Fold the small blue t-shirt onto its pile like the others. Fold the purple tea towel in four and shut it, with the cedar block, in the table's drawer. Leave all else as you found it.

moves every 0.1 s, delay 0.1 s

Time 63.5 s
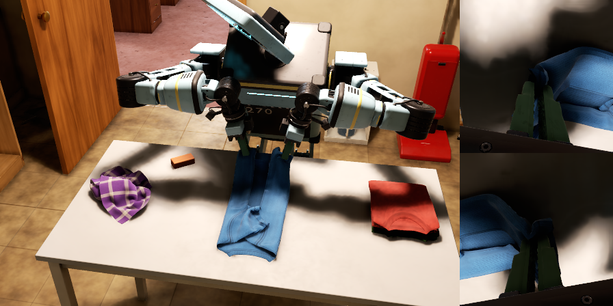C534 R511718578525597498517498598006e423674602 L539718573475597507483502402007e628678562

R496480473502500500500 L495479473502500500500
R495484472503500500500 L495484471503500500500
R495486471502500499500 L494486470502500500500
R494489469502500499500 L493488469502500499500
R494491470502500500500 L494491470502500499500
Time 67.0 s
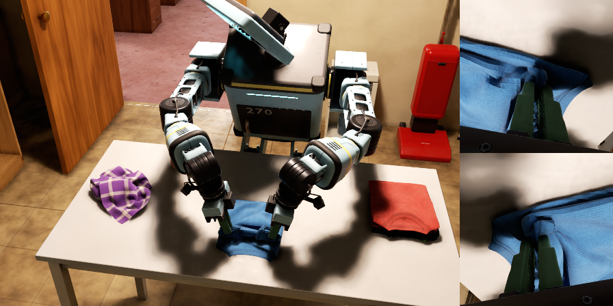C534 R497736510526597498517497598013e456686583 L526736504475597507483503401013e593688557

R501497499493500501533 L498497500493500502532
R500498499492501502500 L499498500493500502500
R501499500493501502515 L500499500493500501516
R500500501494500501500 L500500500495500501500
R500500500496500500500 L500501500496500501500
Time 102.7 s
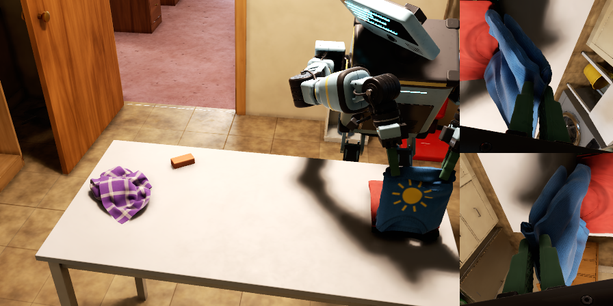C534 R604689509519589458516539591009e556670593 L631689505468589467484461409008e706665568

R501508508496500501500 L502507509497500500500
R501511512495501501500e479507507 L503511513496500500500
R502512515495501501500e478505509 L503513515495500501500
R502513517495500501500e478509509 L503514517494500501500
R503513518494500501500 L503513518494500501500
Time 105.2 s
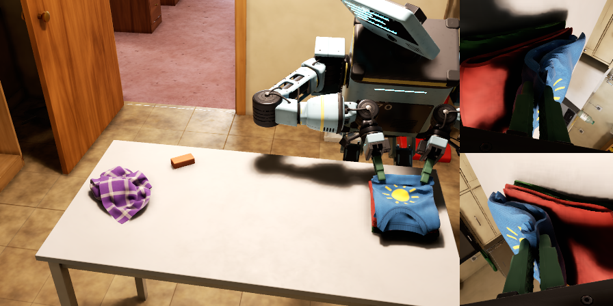C534 R611725550512558420511580559008e528695608 L638725546462559429489420440008e735687569

R500505504498500500500
R500502501
hold
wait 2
R500500501 L501501501
R501501503 L501502502
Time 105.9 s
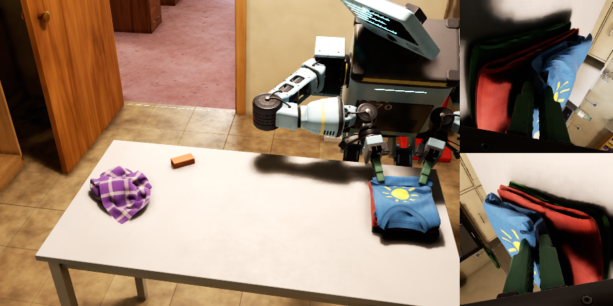C534 R611727552512555418510582557008e528697608 L639727548461556427490418443008e735689569

R501501504 L501502503
R501501504500500500515 L501502504500500501515
R501501505502500500500 L501501505501500500500
R501500505504500500522 L501500505503500499526
R501498505504500499500 L500498505504500499500
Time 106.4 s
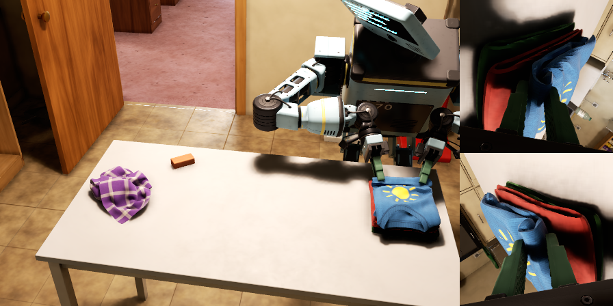C534 R611728554512556418510581558023e528698608 L639728549461556427490419443023e735690569

R501498505504500499508 L501499505505500499509
R501497503504500499500 L501498504504500499500
R501498502 L500498503503500500500
R500499501501500500500
hold
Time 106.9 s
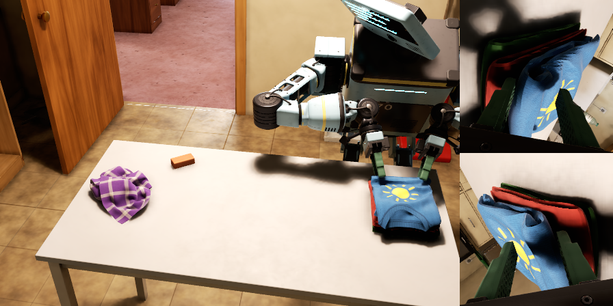C534 R612727556512562422511577563045e528696608 L639727552462562431489423437045e735688569

hold
R500498501505500499506e498493500 L501499500504500499506
R500497502509500498517 L501498501509500498516
R501497502513500497500 L501498502513500497500e500486501
R501497502516500497509 L501499503516500497510
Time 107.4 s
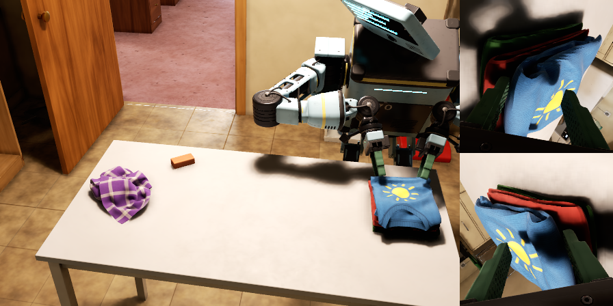C534 R612726556513567427512572568062e528694608 L640726552462566435488427432061e735686569

R501496502517499497500 L500497502517500497500
R501497503517499496508 L500497502517500497508
R501498502517500496500 L500497502517501497500
R500498501517500497507 L500498501517501497507
R500498500517500497500 L500498500517500497500
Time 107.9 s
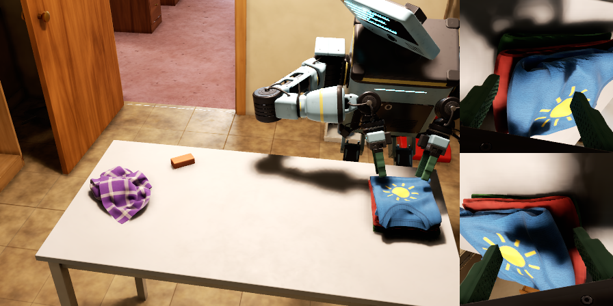C534 R612725557518585451515547587079e529690607 L640725553467585460484453413079e735682569

R500498500516500497504e506494495 L500498500516500497504
R500499500513500497500 L500498500513500497500
R500499499509500498500 L500499499509500498500
R500499499505500499500 L499499499505500499500
L500500500
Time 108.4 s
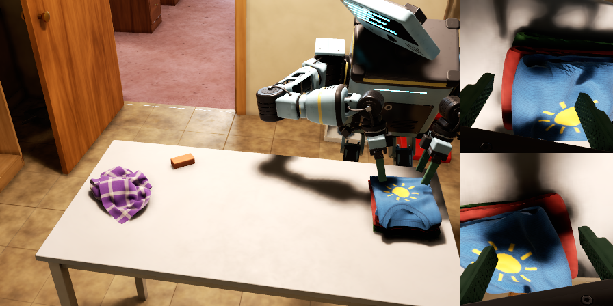C534 R612724557522594475517522596090e531688604 L640724553471594484482478404090e732681568

hold
hold
R499488501502500499500 L501488500502499500500
R497474502504500499500 L503474500504499499500e499485501
R493462503506502501500e502491498 L507462499506497498500e498477502
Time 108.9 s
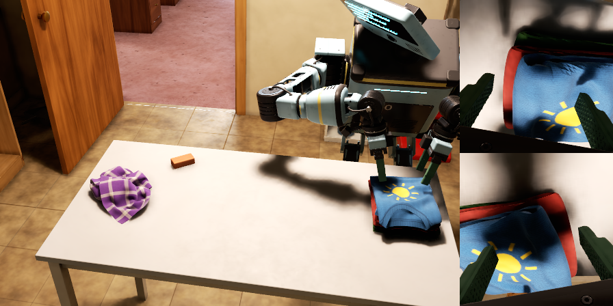C534 R612722557523595477517519597090e532687604 L640722553472595486483481403090e731681568

R489457504508505502500e505472499 L511457498507494496500
R484455504509509503500 L516455497507491494500
R480457505509510504500 L520458497506490493500
R482466506507509504500 L519466498505491494500
R486476504505506503500e502480504 L515476498504493495500
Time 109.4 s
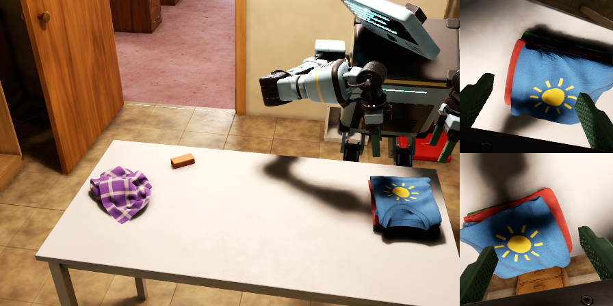C534 R604700559517598489528506596090e534674604 L647700552480598495494493400090e730668570

R493488502503503502500e500487504 L508488498
R497496500e500494502 L502496499
hold
L500500500
R500500500
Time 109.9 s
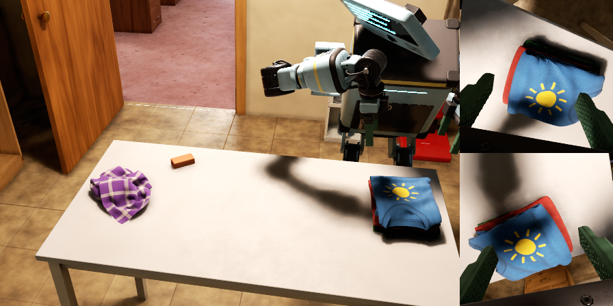C534 R601693560513599493534503594090e534668605 L651693551485599497500497400090e729664571

B500498499
B500494498
B500489497
B499484495
B499480494
B499477493
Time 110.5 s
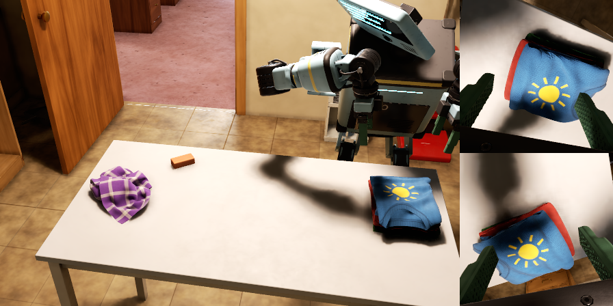C534 R595693561513599493535503594090e530668607 L646693552485599497499497400090e724664571

B499473492
B499470491
B499468490
B499466489
B499465489
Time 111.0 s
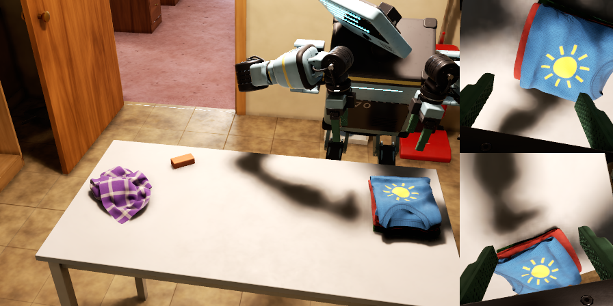C534 R577693566512599492537503593090e513668614 L627693555485599498496497400090e706664572

B499463488
B499463488
B499462488
B498463489
B498464489
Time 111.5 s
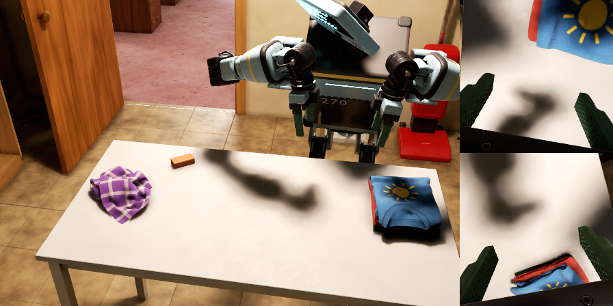C534 R552693574512599492542503591090e490668625 L601693561485599498491497400090e681664574

B499467489
B499469490
B499471491
B499474492
B500477493
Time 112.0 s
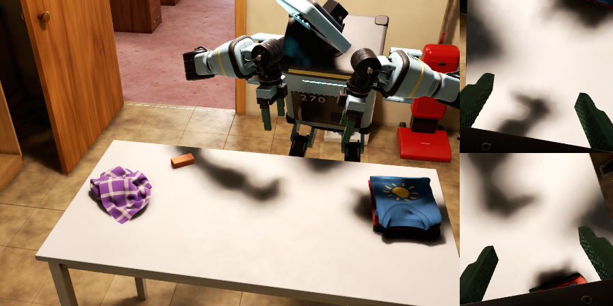C534 R530693582512599491545503589090e470668635 L579693567485599499487497401090e660664577

B500481494
B499485495
B499490497
B500494498
hold
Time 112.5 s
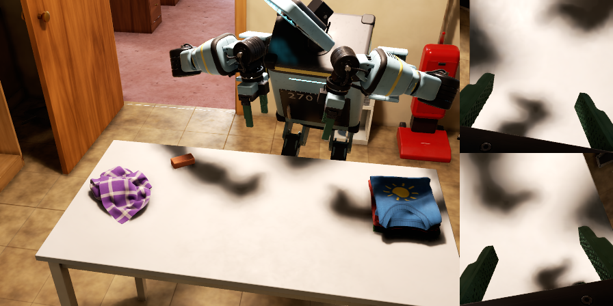C534 R519693587512599491547503588090e460668641 L567693570485599499485497401090e648664579

B502497499
B505494498
B508489496
B510485494
B512481493
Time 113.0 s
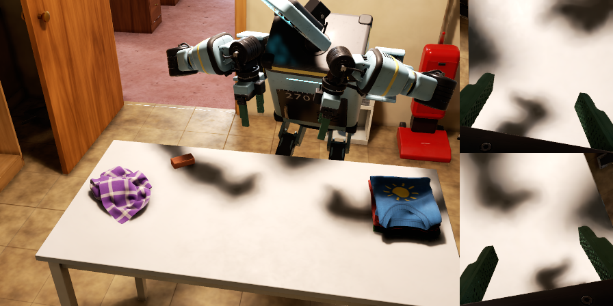C534 R515693586511599491548503588090e456668641 L564693570485599499485497401090e644664577

B515477492
B517474491
B519472490
B520470489
B522467488
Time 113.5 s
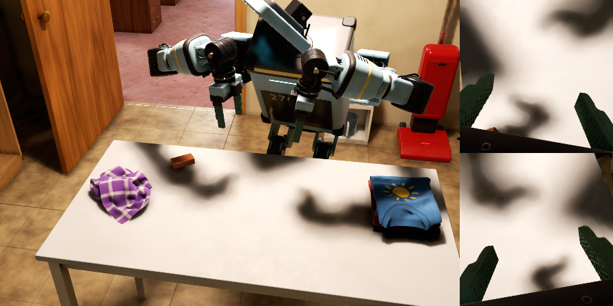C534 R496693585511599490551503586090e440668641 L544693566485599500481497402090e625664572

B523465487
B524463487
B525462487
B525462486
B525462486
